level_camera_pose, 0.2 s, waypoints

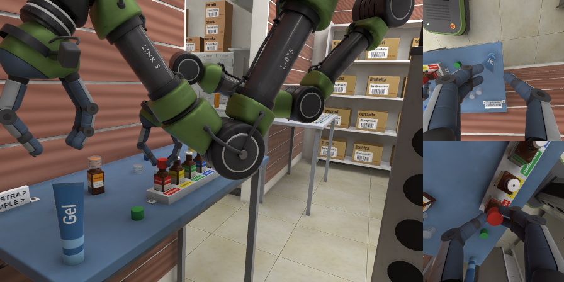R -119 203 681, 6 100 0, 100 -6 5, 18, tips 0 -18 145, 12 17 146, -12 18 146. L -216 92 385, 5 100 5, -68 7 -73, 34, tips 0 26 146, 12 -25 147, -12 -25 147. Base. Camera 1091, 1 22 98, 100 -4 0
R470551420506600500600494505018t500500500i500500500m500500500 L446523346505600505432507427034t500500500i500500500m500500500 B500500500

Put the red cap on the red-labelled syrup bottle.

R470551420506600497591494458004t500501500i500499500m500499500
